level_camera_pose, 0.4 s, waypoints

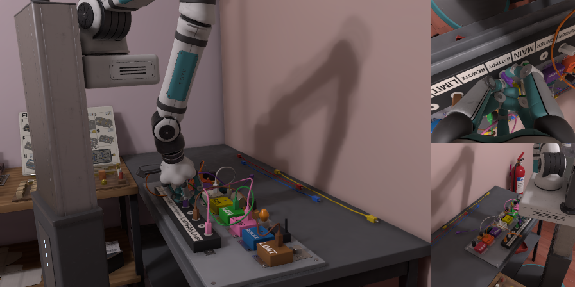R -107 381 1096, 11 93 35, 76 -31 58, 21, tips 0 11 131, 20 -7 146, -14 -19 85, -13 17 147, 15 8 111. Base. Camera 445, -1 19 98, 100 4 0
R473595524511593535576469558021t500500500i500500500m500500500r500500500l500500500 B500500500

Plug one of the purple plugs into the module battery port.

R474588522514593533577468556023t500507492m501502508r500499500l505498492
